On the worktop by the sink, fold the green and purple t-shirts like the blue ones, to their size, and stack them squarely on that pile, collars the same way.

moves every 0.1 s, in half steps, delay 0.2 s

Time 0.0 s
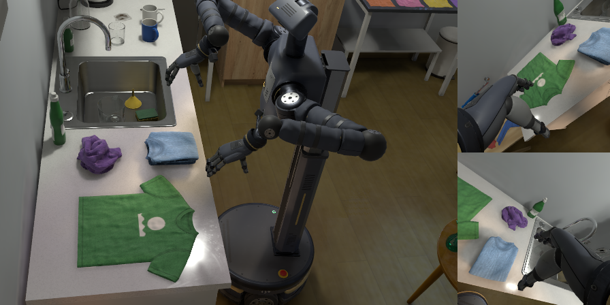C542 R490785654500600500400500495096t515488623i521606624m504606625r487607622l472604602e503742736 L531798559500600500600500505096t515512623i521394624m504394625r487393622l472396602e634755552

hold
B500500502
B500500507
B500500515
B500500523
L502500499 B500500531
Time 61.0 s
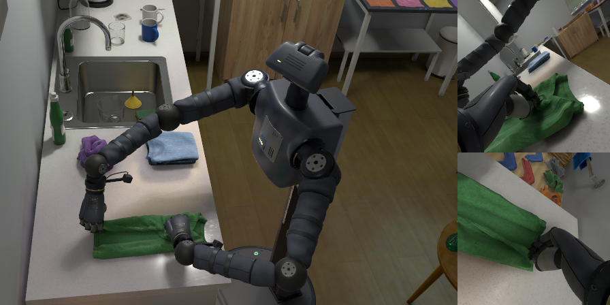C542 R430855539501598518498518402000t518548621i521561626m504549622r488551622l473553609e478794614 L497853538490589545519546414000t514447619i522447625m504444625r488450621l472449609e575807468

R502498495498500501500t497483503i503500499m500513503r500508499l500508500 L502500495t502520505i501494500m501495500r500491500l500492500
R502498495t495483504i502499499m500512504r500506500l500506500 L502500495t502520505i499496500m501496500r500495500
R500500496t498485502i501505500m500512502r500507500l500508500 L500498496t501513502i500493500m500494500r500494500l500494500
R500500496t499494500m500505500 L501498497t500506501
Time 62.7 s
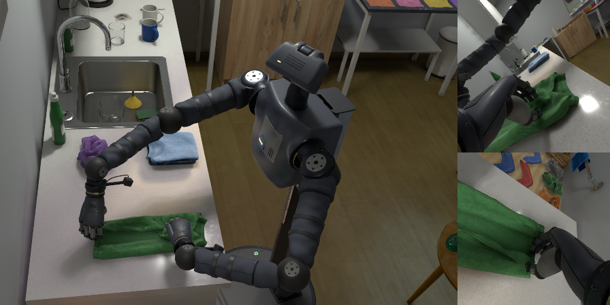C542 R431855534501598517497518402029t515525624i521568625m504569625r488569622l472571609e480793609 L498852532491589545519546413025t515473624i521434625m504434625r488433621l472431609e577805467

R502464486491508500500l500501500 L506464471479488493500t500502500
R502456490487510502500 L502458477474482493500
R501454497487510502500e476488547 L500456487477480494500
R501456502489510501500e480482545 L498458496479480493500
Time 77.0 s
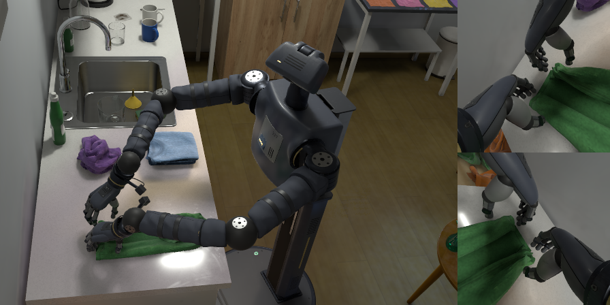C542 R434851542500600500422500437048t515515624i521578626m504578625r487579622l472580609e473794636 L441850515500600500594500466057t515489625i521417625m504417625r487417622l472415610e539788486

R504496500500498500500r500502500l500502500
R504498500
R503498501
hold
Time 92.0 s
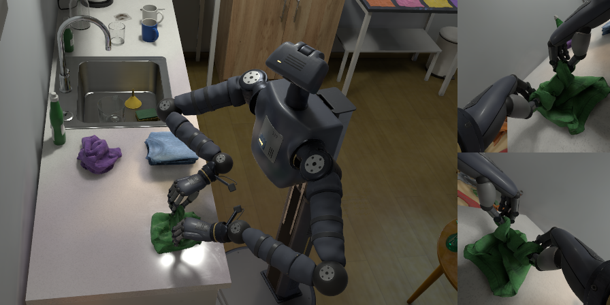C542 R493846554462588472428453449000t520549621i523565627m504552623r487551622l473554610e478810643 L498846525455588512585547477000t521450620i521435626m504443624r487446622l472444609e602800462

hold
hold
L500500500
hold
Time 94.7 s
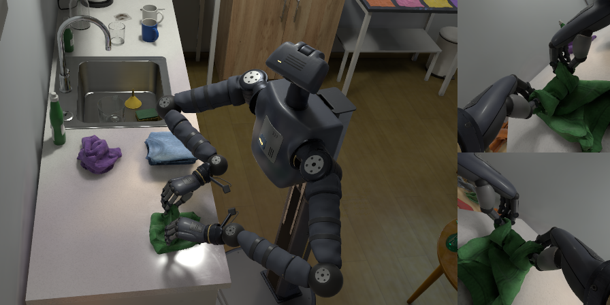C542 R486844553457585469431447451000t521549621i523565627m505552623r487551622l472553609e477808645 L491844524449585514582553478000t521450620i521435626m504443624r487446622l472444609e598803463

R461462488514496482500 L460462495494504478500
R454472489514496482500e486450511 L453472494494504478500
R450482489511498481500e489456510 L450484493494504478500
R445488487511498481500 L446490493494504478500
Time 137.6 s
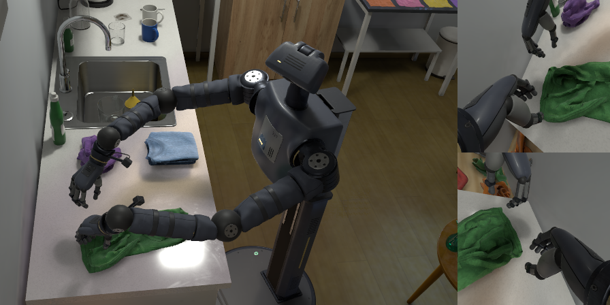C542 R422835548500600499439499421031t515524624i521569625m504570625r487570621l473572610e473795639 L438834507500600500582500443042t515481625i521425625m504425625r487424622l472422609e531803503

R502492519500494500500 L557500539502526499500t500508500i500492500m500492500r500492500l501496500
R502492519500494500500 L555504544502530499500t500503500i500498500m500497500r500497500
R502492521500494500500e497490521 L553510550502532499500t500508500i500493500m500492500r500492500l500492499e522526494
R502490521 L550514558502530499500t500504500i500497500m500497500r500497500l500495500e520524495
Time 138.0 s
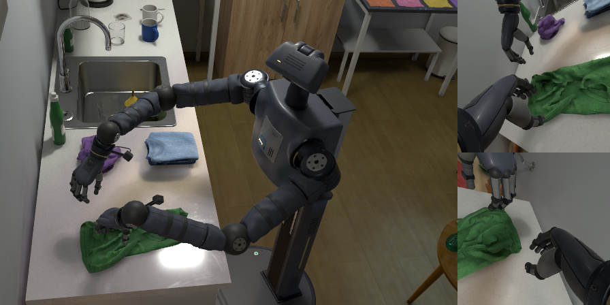C542 R422833552499600499443499418031t515524624i521569625m504570625r487570621l473572610e473795643 L451833515499600500569500428055t515488625i521418625m504418625r487418622l473416609e538813500

R502490521500496500500 L549518559499530498500t500507500i500493500m500493500r500493500l500496499e520518490
R503492521499494498500 L546522558499528498500i500496500m500496500r500496500l500497499e518516491
R503492521501494497500 L541526551502524499500t500505500i500495500m500495500r500495500l500495498
R503492521502494499500 L534530546502520499500l500497499
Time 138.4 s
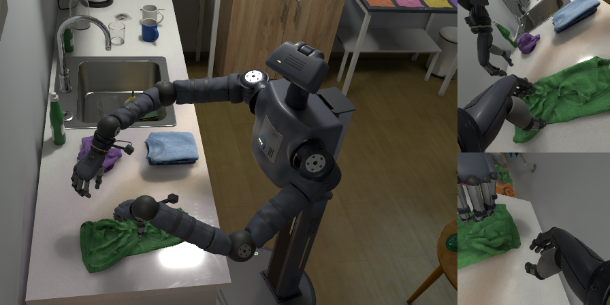C542 R422831557499600499446499416031t515524624i521569625m504570625r487570621l473572610e472793648 L462836527500600500551500414068t515495625i521412625m504411626r487411622l473410609e543818498

R502492519500492500500 L526536534502514499500
R501494520500490500500 L522544527500508500500
R502494517500490500500 L518550518500506500500
R503494514500490500500 L512550512
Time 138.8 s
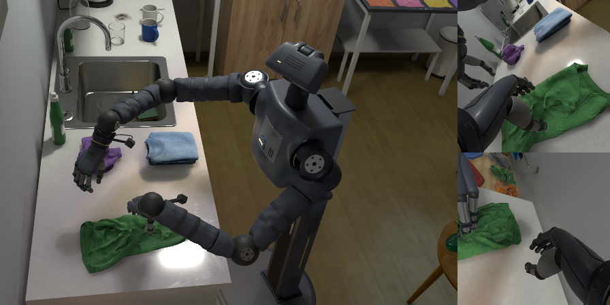C542 R423829561500600500450500413031t515524624i521569625m504570625r487570621l473572610e472793651 L469841536500600500538500407078t515500625i521407625m504407626r487406622l473406608e546823499

R503496510500492500500 L508542507
R502498508500494500500 L504532505
L501516502
hold
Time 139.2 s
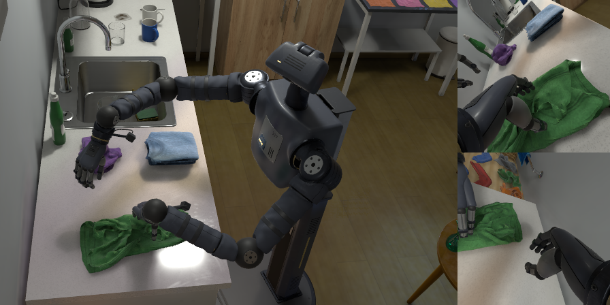C542 R423828564500600500457500410031t515524624i521569625m504570625r487570621l473572610e473793654 L472853540500600500534500406078t515500625i521407625m504407625r487406622l472405607e550828500

R500500500 L500500500t500497500i500502500m500501500r500506500l500505502
Lt501491501i500505501m500503500
Lt501485501i499508501m500505500
Lt500490500r500503500l500502501
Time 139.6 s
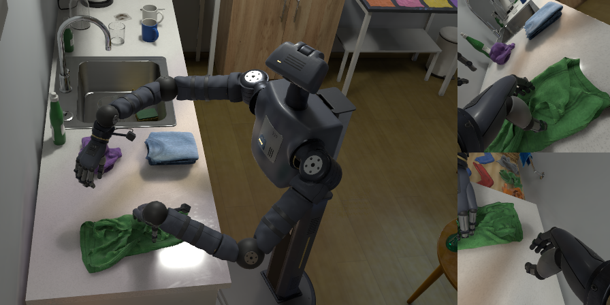C542 R423828565500600500458500409031t515524624i521569625m504570625r487570621l473572610e473793654 L472855540500600500534500406077t515499625i521407625m504407625r487407622l472407608e551829501

L500502500t500498500i500502500l500502500
L500504500t500502499i500501499m500502500r500504500l500504500
Lt500503499m500503500r500505500l500504500
Lt500502499l500503500
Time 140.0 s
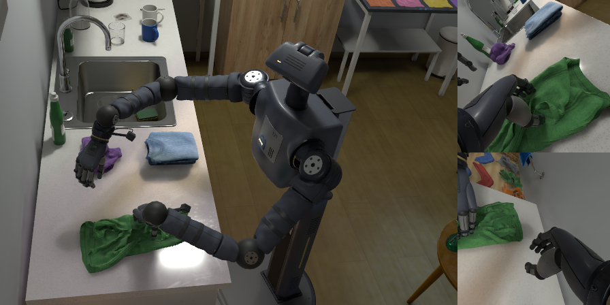C542 R423828565500600500458500409031t515524624i521569625m504570625r487570621l473572610e473793654 L472855540500600500535500406059t515487625i521415626m504411626r487413622l473412609e551829501

L501502502t500501500i500502500m500503500r500505500l500504500
Lm500503500l500504500
L502502499r500503500
L502502499
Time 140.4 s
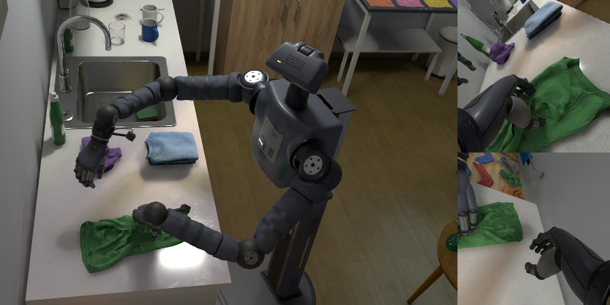C542 R423828565500600500458500409031t515524624i521569625m504570625r487570621l473572610e473793654 L472855540500600500535500406060t515490624i521415625m504414626r487418622l473416609e551829501

hold
L500502500
hold
hold
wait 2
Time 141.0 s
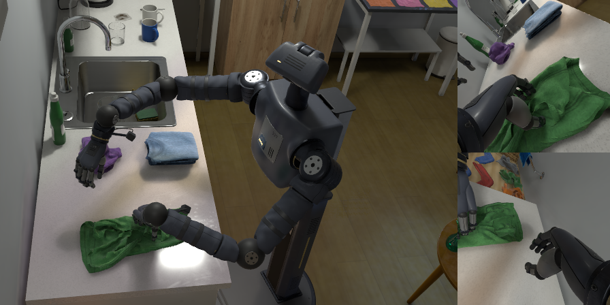C542 R423828565500600500458500409031t515524624i521569625m504570625r487570621l473572610e473793654 L472856540500600500535500406059t515490625i521417626m504416626r487421622l472420609e551830501

L500502500r500498500l500497500
L500504500t500501500i500499500r500495500l500496500
Lm500499500r500494500l500496500
Ll500496500
Li501498500
L499504498
Lt500501499
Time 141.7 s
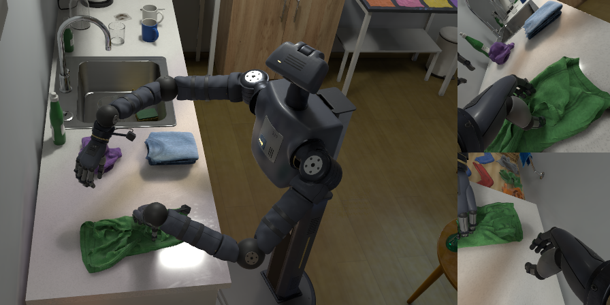C542 R423828565500600500458500409031t515524624i521569625m504570625r487570621l473572610e473793654 L472856540500600501535501406060t515491625i521416626m504415625r487415622l472413609e551830501

hold
hold
L500504500t499500500m501500500
hold
Lm500501500
hold
Li500498499
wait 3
L503504501
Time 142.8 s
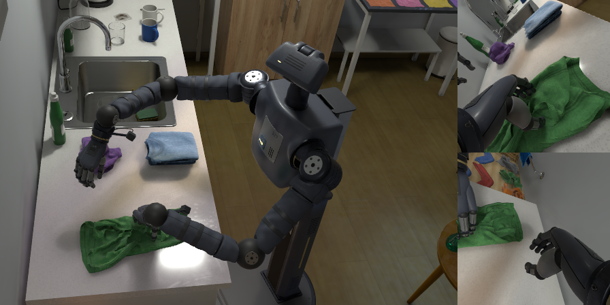C542 R423828565500600500458500409031t515524624i521569625m504570625r487570621l473572610e473793654 L472856540500600501535501406061t515491624i521415625m504415625r487415622l472413609e551830501

L506504504500502500500i499499500
L510504511i499500501
L514504515499502498500
L519504520499502498500t501500501i500500501
L520504523499504498500
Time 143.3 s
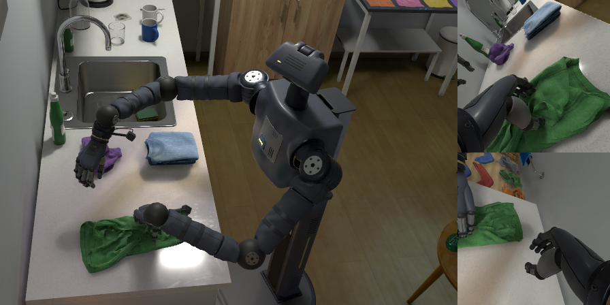C542 R423828565500600500458500409031t515524624i521569625m504570625r487570621l473572610e473793654 L473857541499600501534501406061t514491624i520415625m504416625r487415622l472413609e552830501

L523504524
L524504526t501499500i501499500m500499500
L524506526500504500500t501496500i501502500m500501500r500505500l500506500
L524506526t501488499i500506500m500504500
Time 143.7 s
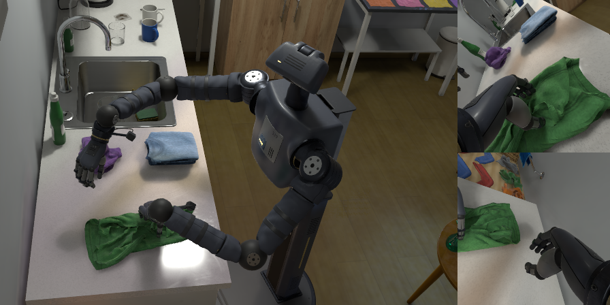C542 R423828565500600500458500409031t515524624i521569625m504570625r487570621l473572610e473793654 L477856545500600501532501405061t514492625i520416626m504416625r487415622l472413609e554832502

L524504526499504498500t501480497i500511499m500506499r500505500
L522504527t501485498m500506500r500505500l500504500
L523504529499504498500t501493499i500507499m500506500r500508500l500507500
L525504528i500504500m500505501r500509500l500509500
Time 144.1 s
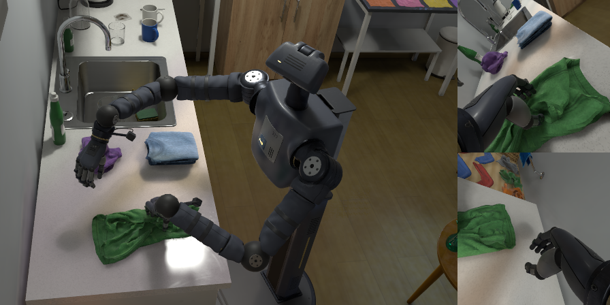C542 R423828565500600500458500409031t515524624i521569625m504570625r487570621l473572610e473793654 L482856551500600500530501405045t515481624i520421625m504420625r487420622l472419609e556834502

L524504526500504500500t500502501m500504501r500507500l500507500
L524504526r500505500l500505500
L521504525m500502501r500504500l500504500
L519504522499502498500r500503500
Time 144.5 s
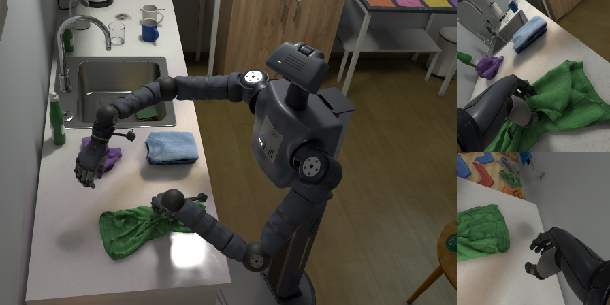C542 R423828565500600500458500409031t515524624i521569625m504570625r487570621l473572610e473793654 L486857556500600500528500404031t515475623i520429625m504428625r487429622l472428610e557836504

L516504519499504498500t500501500r500503500l500502500
L513504514i501500500l500502500
L509504509
hold
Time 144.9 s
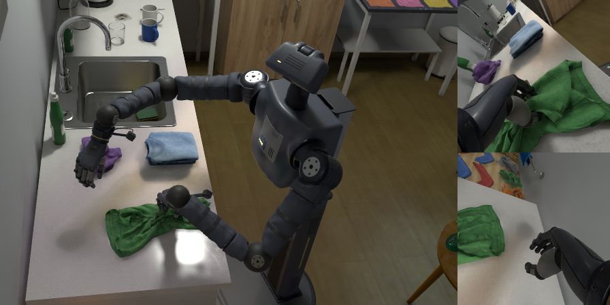C542 R423828565500600500458500409031t515524624i521569625m504570625r487570621l473572610e473793654 L490857561500600500526500404031t515477624i520430625m504431625r487434622l472432610e559838505

hold
Li500499501
hold
Lt500501500r500499500l500499500
Lt500502500i500497500m500497500r500495500l500495500
L500502500t500504500i500495500m500494500r500491500l500491500
Li500494500m500494500r500491500l500490500
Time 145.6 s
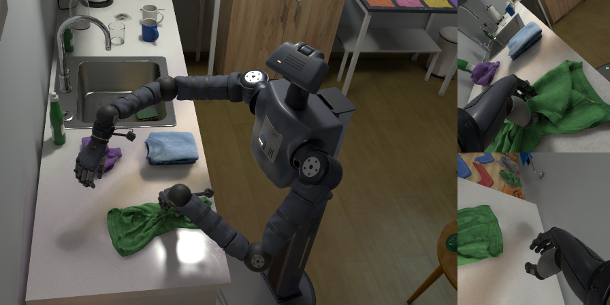C542 R423828565500600500458500409031t515524624i521569625m504570625r487570621l473572610e473793654 L491856562500600500526500403032t515478624i521430625m504431625r487435622l472433610e559838505

Lt500503501m500494501
Lt500502501i500496501
Lt501505501i500494501m500493501r500496499l501497500
Lt501505500i500494500
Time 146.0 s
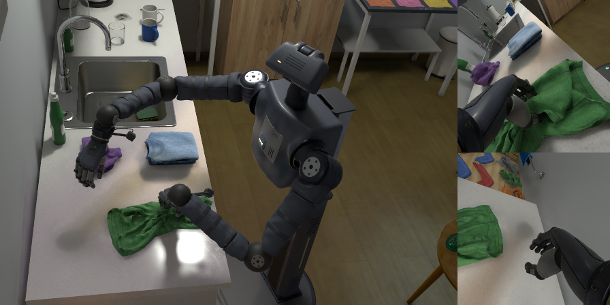C542 R423828565500600500458500409031t515524624i521569625m504570625r487570621l473572610e473793654 L491856562500600500526500403040t515481624i521426625m504426625r487425622l472422610e559838505

Lt501505500i500495500m500494501
L500502500r500499500
Lt500505500i500495500m501494500r500497500l500497500
Lt500505500i500495500
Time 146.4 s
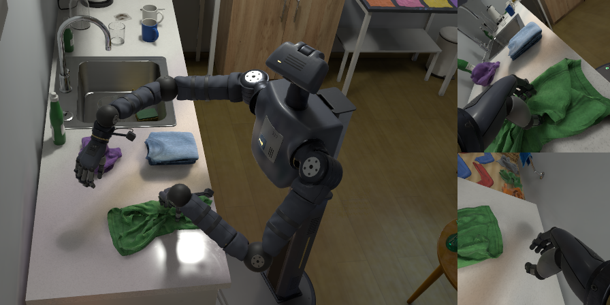C542 R423828565500600500458500409031t515524624i521569625m504570625r487570621l473572610e473793654 L491856562500600500526500403050t515486625i521420625m504420625r487421621l473420610e559838505

Lt500507500i500493500m500492500r500495500l500495500
Lm500494500
Lt500507499i500493499m500492500r500495500l500497500
Lt500506499l500497500
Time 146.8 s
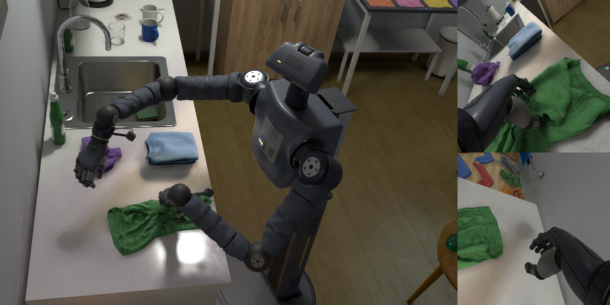C542 R423828565500600500458500409031t515524624i521569625m504570625r487570621l473572610e473793654 L491856562500600500526500403061t515491625i521415625m505415625r487418621l473416610e559838505

Lt500508499i500492499m500492500r500494500l500494499
hold
Li500493500m499493500r500494500l500495498
Lt500500501
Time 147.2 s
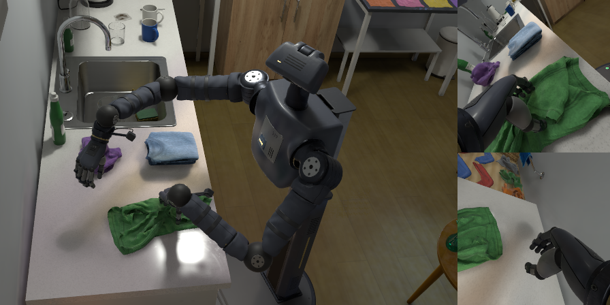C542 R423828565500600500458500409031t515524624i521569625m504570625r487570621l473572610e473793654 L491856562500600500526500403076t515499624i521408625m504408625r487412621l472410609e559838505

Lt500502501i500495500m499493500r500495500l500496498
L501502502l500497499
Lt500503500i500499500
Lt500499500i500502501m501498500r500502500l500501501
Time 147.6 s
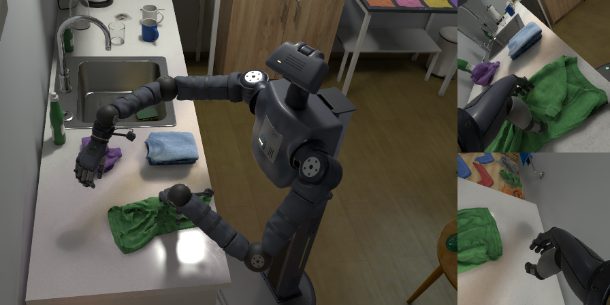C542 R423828565500600500458500409031t515524624i521569625m504570625r487570621l473572610e473793654 L491856562500600500526500403085t515501624i521400625m504402625r487406621l472405607e559838505

Lt500488501i500509502m501504500
Lt501476500i500515502m501508500l500502501
Lt501469499i500518502m500510501
Lt501480498i500514500m500508500r500504500l500503501
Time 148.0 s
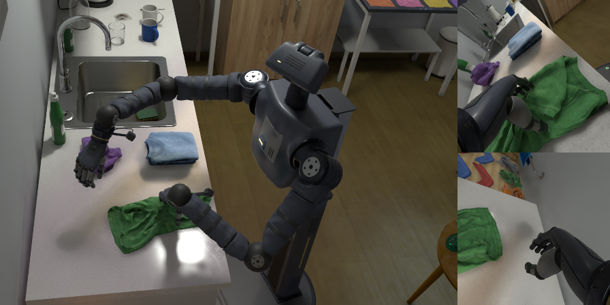C542 R423828565500600500458500409031t515524624i521569625m504570625r487570621l473572610e473793654 L491856562500600500526500403084t515499625i521401625m504400625r487406621l472405607e559838505

Lt500490497i500514498m500511499r500511500l500510502
Lt500499498i500511498m500511499r500515500l500514502
Li500508499m500510500r500515500l500514501
Lt500503501r500511500l500510500
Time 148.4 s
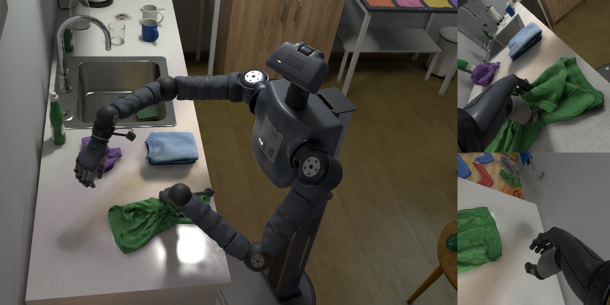C542 R423828565500600500458500409031t515524624i521569625m504570625r487570621l473572610e473793654 L491856562500600500526500403041t516472624i521419626m504413625r487411621l472410609e559838505

Lt499504501m500503501
Lm500502500r500504500l500504500
Lm500502500r500503500l500503500
Lt500501500r500503500
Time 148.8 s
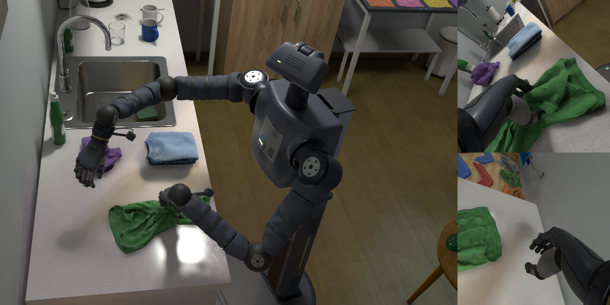C542 R423828565500600500458500409031t515524624i521569625m504570625r487570621l473572610e473793654 L491856562500600500526500403035t516474623i521426625m504422625r487426621l472425609e559838505

Lt500501500
Ll500501500
Lt500501500
Lt500502500r500499500l500499500
Lt500506500i500497500m500499500r500494500l500494500
Lt500507501i500496500m500498501r500492500l500492500
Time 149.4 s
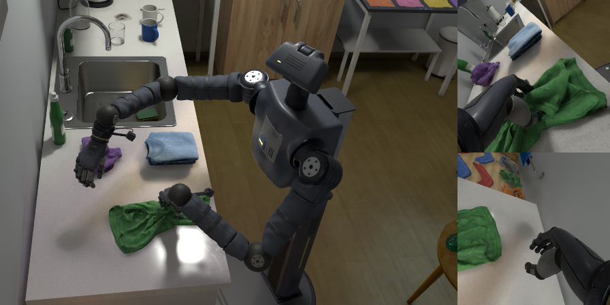C542 R423828565500600500458500409031t515524624i521569625m504570625r487570621l473572610e473793654 L491856562500600500526500403036t515477624i521426625m504424625r487430621l472428609e559838505

hold
Li500496500
Lt500504500i500494500m500496500r500496500l500496500
Li500493501m500495500
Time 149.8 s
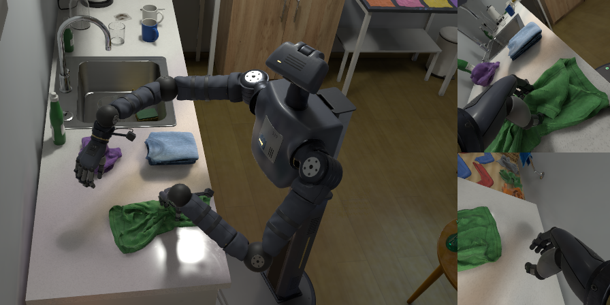C542 R423828565500600500458500409031t515524624i521569625m504570625r487570621l473572610e473793654 L491856562500600500526500403045t515483624i521424625m504423625r487422622l472421609e559838505

hold
Li500496500
Lt500503500i500495500m500496500r500497500l500497500
Lt500503500i501495500m500496500
hold
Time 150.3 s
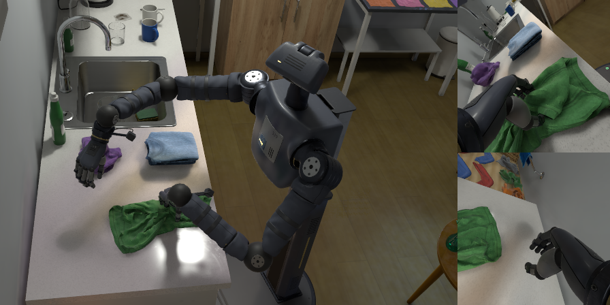C542 R423828565500600500458500409031t515524624i521569625m504570625r487570621l473572610e473793654 L491856562500600500526500403054t515487624i521418626m504418625r487419622l472417609e559838505

hold
Lt500504500i500495499m500496500r500497500l501498500
hold
Ll500498500
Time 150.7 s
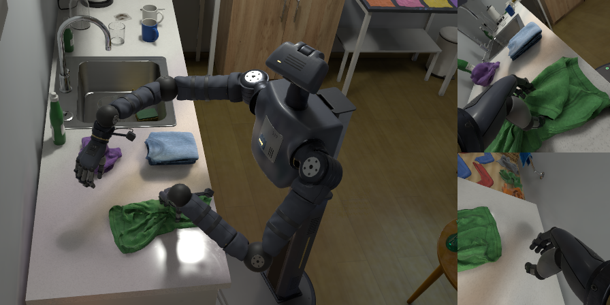C542 R423828565500600500458500409031t515524624i521569625m504570625r487570621l473572610e473793654 L491856562500600500526500403060t515489624i522414626m504414625r487416622l472414609e559838505

hold
Lt500503500i500497500m499497500r500497500l500497499
hold
hold
Lm500499500
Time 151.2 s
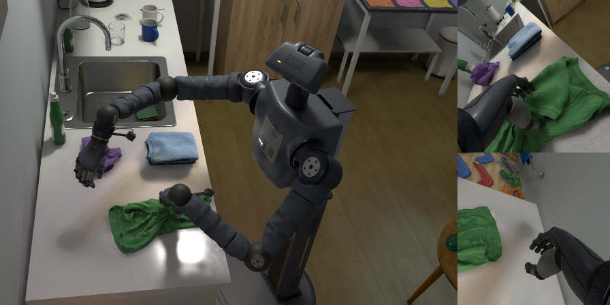C542 R423828565500600500458500409031t515524624i521569625m504570625r487570621l473572610e473793654 L491857562500600500526500403067t515493624i521410625m504411625r487413622l472411609e559838505

Lt500504500i499496500m500497500r500497500l500497499
Lm501497500
hold
hold
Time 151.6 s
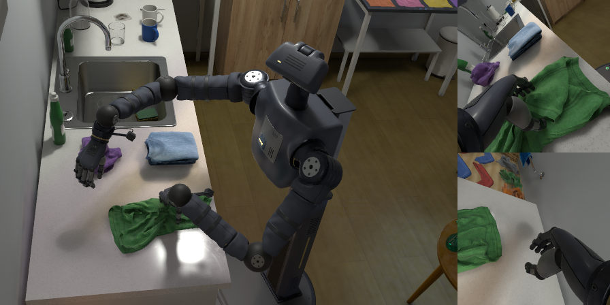C542 R423828565500600500458500409031t515524624i521569625m504570625r487570621l473572610e473793654 L491857562500600500526500403074t515497624i521407625m503407625r487409622l472407608e559838505

Lt500504500i500497500m500497500r501496500l500498499
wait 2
Li501499501
L500500500t500504500i501496501m500496501r500497500l499495498
L500494500i501496500m500495501
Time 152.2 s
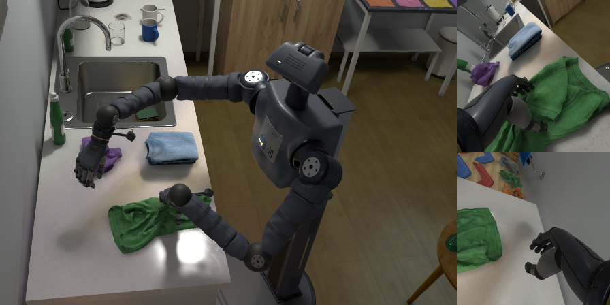C542 R423828565500600500458500409031t515524624i521569625m504570625r487570621l473572610e473793654 L491857562500600500526500403082t515501624i520404625m504404625r488405622l473406608e559838505

L500488500t500507499i500493498m500493500r500495500l499494497
L500478500l500496498
L500468500t500505499r500495500l500495498
L500458500t500502500i500496499
